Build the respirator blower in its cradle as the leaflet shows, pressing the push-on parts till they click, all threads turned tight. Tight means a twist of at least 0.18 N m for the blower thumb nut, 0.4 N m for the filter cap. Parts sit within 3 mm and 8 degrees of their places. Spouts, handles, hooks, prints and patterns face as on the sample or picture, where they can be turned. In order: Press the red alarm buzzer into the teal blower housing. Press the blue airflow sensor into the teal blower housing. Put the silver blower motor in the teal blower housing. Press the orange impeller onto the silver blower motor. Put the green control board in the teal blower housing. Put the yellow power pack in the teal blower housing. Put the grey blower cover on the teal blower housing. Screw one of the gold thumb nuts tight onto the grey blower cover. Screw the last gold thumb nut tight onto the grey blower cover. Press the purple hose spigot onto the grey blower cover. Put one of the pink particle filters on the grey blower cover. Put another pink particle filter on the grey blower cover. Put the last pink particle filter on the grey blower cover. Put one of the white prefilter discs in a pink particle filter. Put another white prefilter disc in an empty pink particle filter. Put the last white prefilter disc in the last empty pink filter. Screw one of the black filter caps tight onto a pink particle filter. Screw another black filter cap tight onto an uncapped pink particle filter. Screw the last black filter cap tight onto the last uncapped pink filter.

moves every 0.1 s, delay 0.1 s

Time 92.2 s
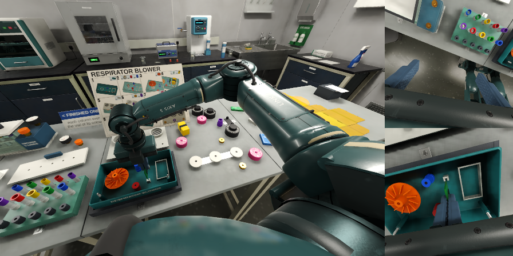C541 R458603313500600500596500529002e528532333 L367556261500600499590500543110e378507187 E474541

R500502501503501501500
R500504502505501502500
R500505501504500501500
R500505500
R501504499
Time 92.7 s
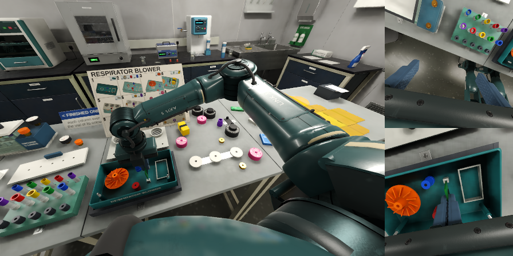C541 R458604314499600505596500528002e528531333 L367556261500600499590500543110e378507187 E474541

R501503499
R500502500497500499500
R500502501494500499500
R500502501495500499500
hold
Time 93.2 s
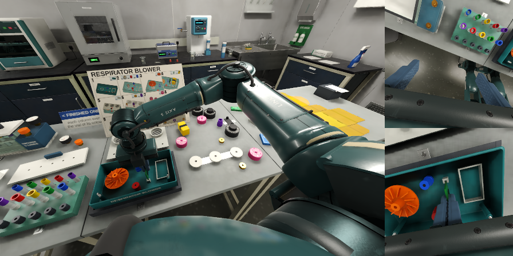C541 R458606314500600500596500528002e529533333 L367556261500600499590500543110e378507187 E474541

hold
hold
R500504500
R500508501
R500510501
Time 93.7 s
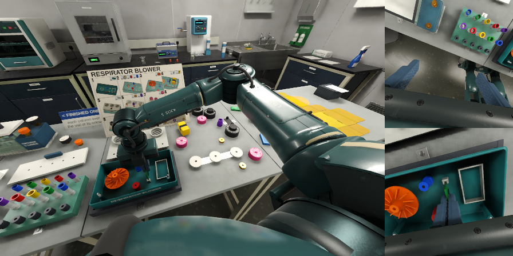C541 R458608314500600499596500528002e528534333 L367556261500600499590500543110e378507187 E474541

R500508501
R500505500
hold
hold
R500500500
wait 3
R500500500500500500511
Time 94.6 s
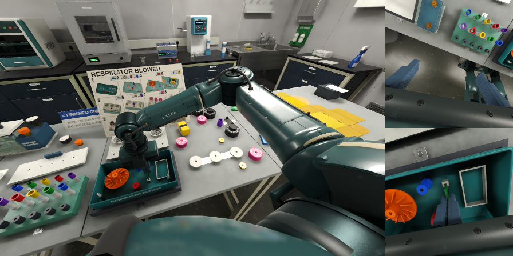C541 R458610314500600499596500528002e528535333 L367556261500600499590500543110e378507187 E474541

hold
hold
hold
R500496500
R500486500
